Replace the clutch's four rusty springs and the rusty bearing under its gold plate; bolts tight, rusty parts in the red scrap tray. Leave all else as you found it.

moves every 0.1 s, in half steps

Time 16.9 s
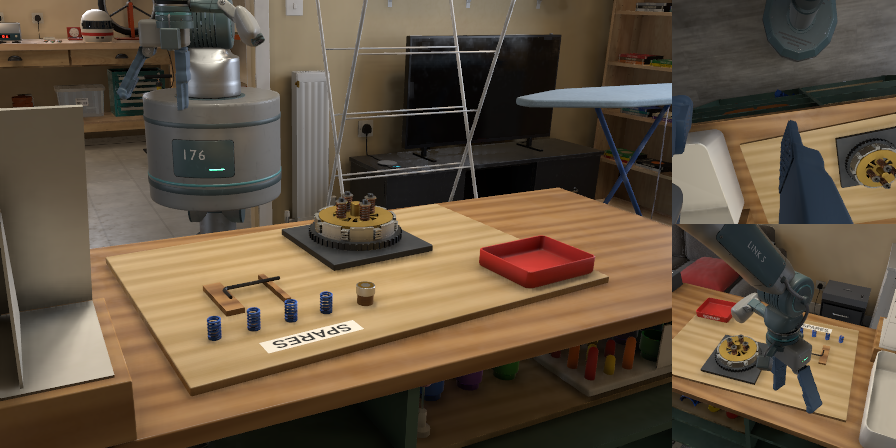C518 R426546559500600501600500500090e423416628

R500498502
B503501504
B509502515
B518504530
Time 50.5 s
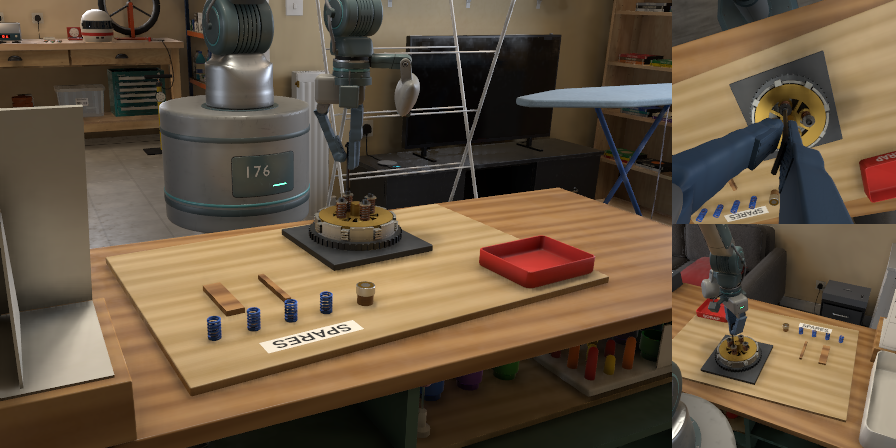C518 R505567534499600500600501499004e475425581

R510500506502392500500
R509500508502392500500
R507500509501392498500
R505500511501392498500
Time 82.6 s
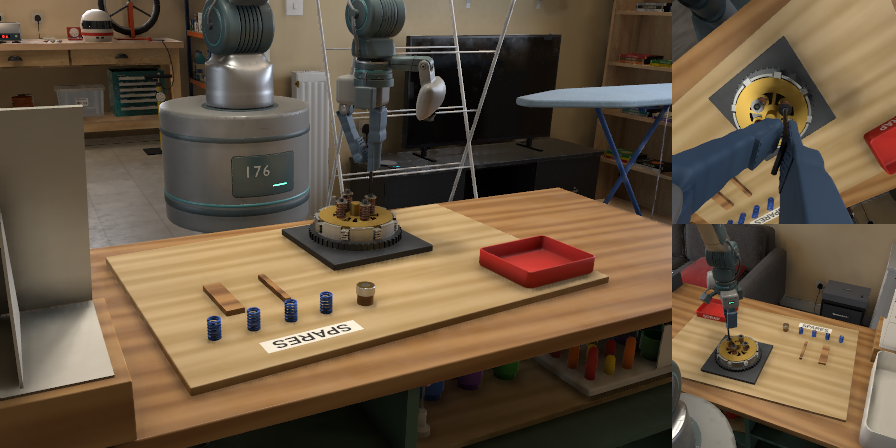C518 R514567531500600499595500469004e480427579

R509500501500392500500
R511500505500392500500
R509498507500392500500
R508498509500392500500
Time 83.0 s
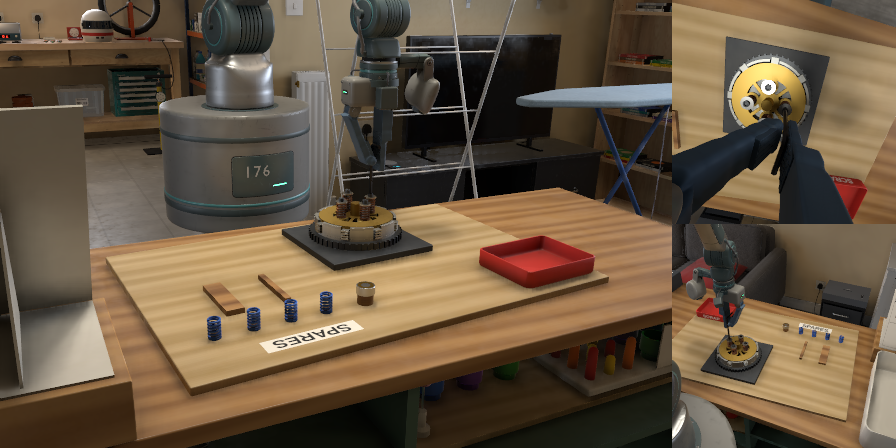C518 R516567532500600499588501547004e481427580

R506498510500392500500
R504498511500392500500
R501498512500394500500
R499498512500394500500
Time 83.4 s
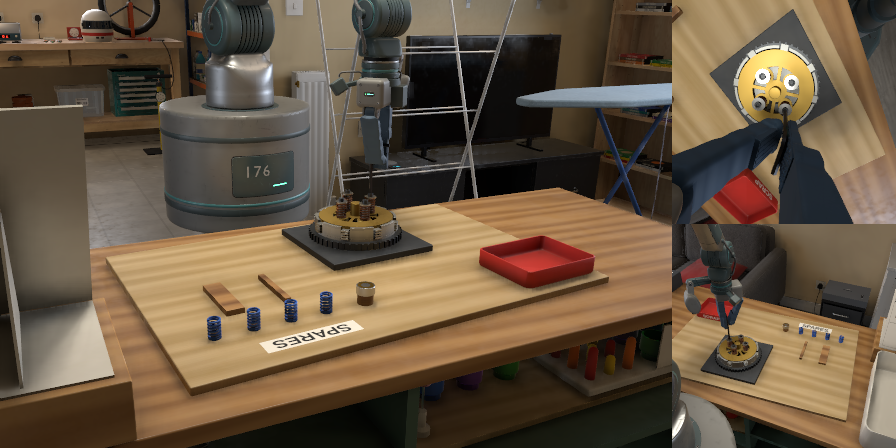C518 R517567533501600499526500597004e481427581

R499498513500394500500
R497498512500394500500
R494498511500394500500
R492498510500394500500
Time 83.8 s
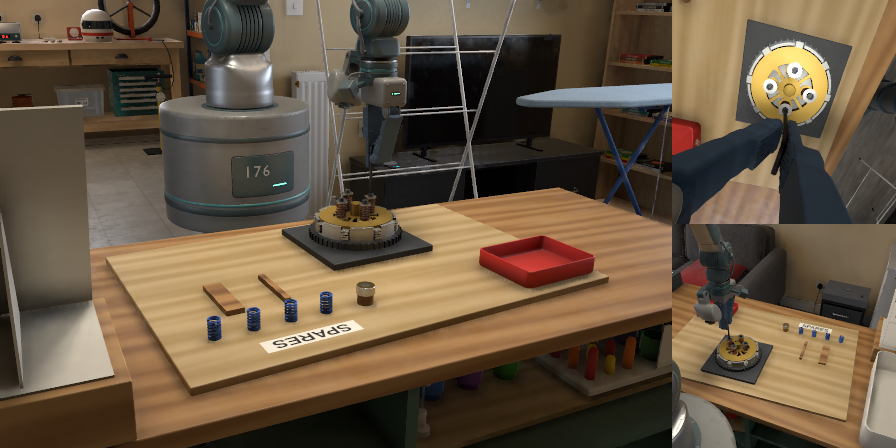C518 R517567536501600500449501586004e481426582

R490498508502392501500
R489498506501392501500
R489498505498392501500
R488498503498392501500
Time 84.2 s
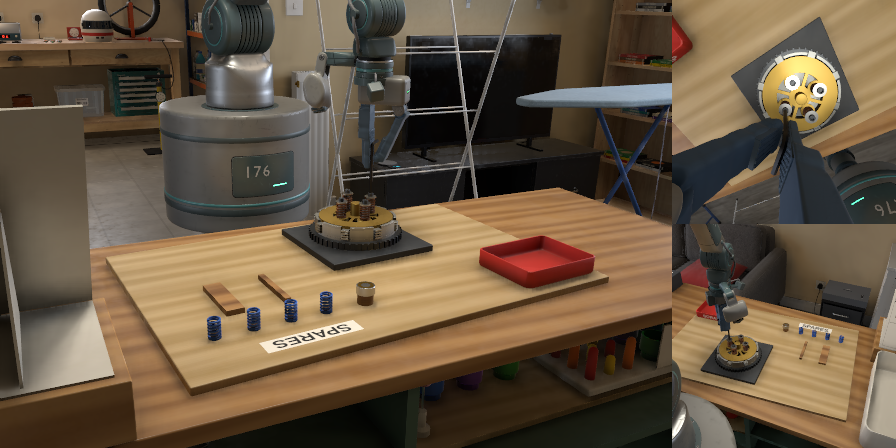C518 R515567537501600501402500522004e480426582

R490498500500398500500
R492498498502418500500
R494496499500440500500
R497490501498474499500
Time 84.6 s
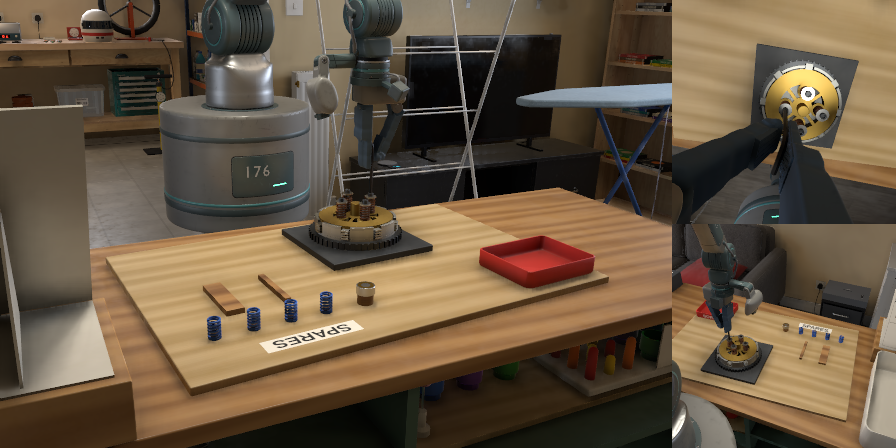C518 R513567536500600502408500460004e479426582

R501484503498512499500
R505486504500554500500
R507494505500588500500
R508498502500604500500
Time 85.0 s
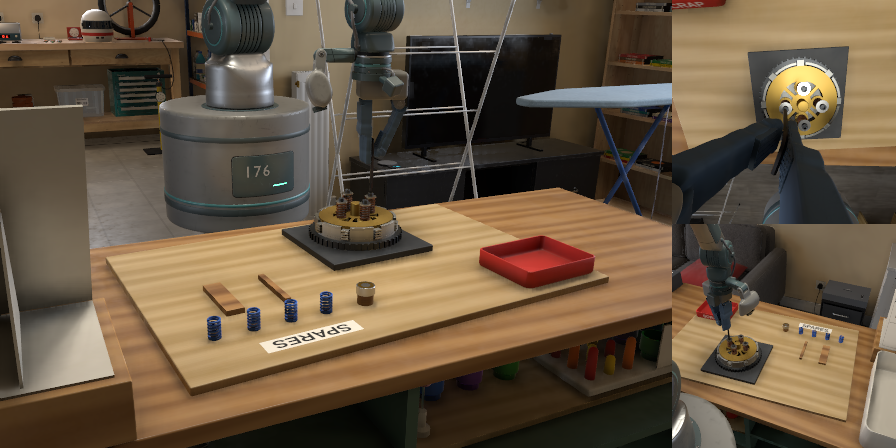C518 R514565537500600501400500494004e479425583

R510498501500608498500
R510498499500612498500
R508498497502612499500
R507498496502612499500
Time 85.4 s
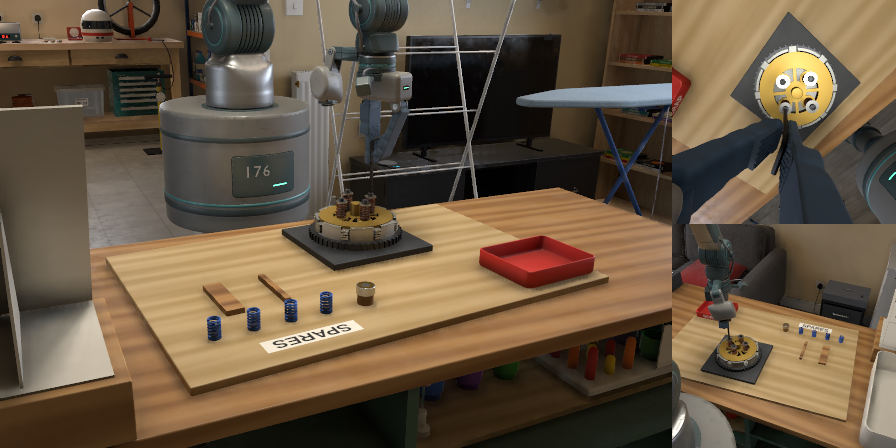C518 R516565536501600501429500570004e480425583

R506498492500610500500
R504498491500610500500
R501498492500610500500
R499498492500610498500
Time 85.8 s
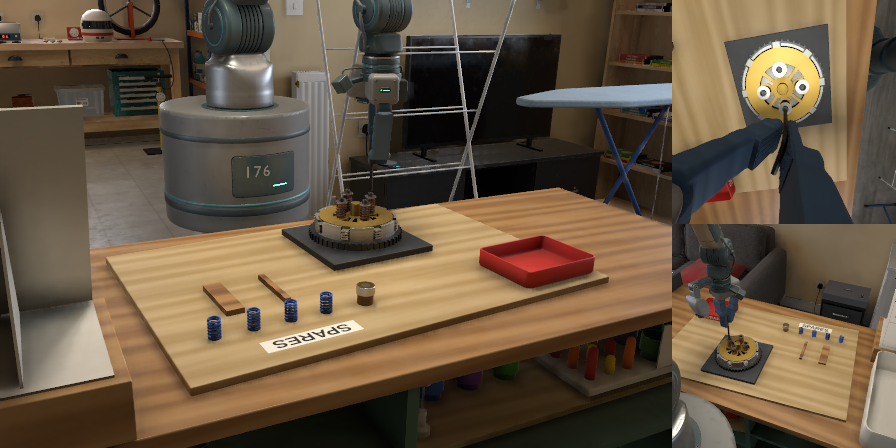C518 R518565534500600500504500600004e481426582

R498496490498612498500
R494496491500612498500
R492496493500610500500
R491498492500612500500
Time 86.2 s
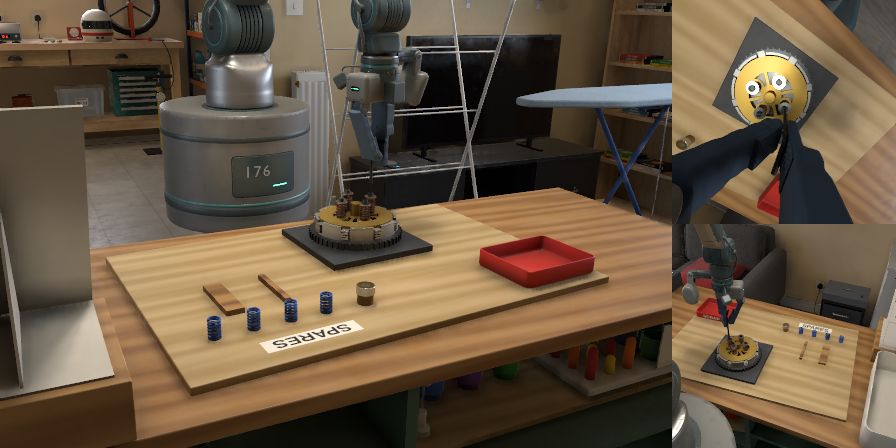C518 R517565532500600499577500564004e480426581

R489498494498612499500
R488498498498612499500
R487498501500612500500
R488498501500610498500
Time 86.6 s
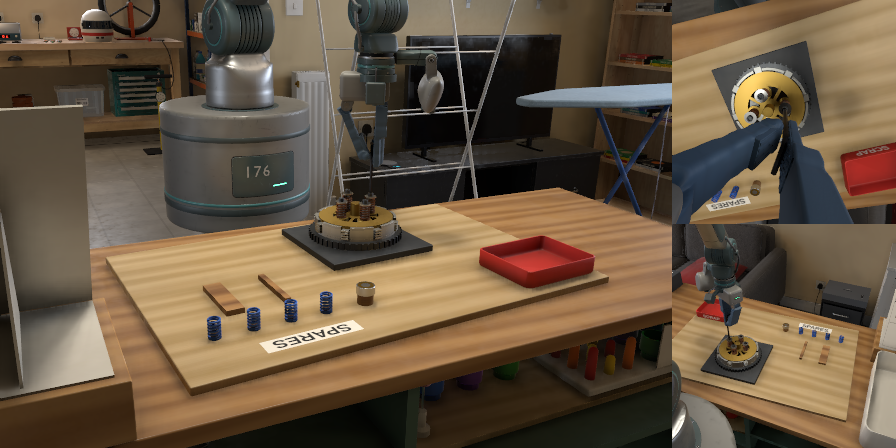C518 R515565531499600499599500484004e480426581

R488498504500610498500
R488496507500610500500
R489496509500610500500
R491498511500612500500
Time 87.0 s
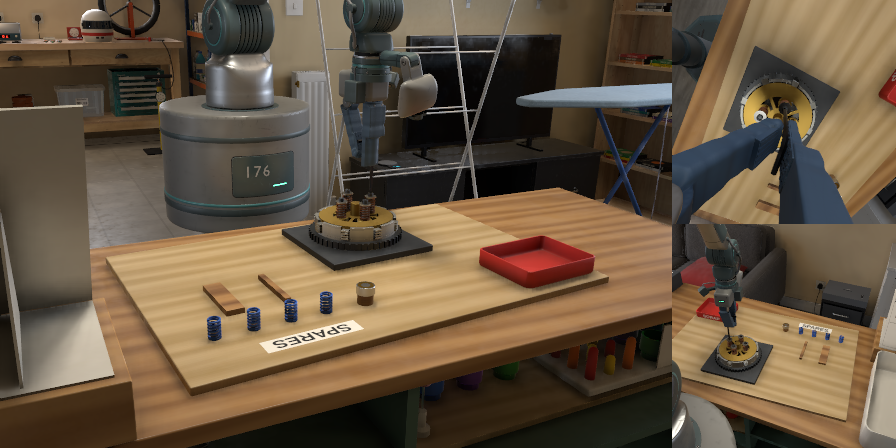C518 R513565532499600500554500416004e478426581

R492498512500610500500
R496498509500590500500
R499498508500564500500
R498498506500534500500
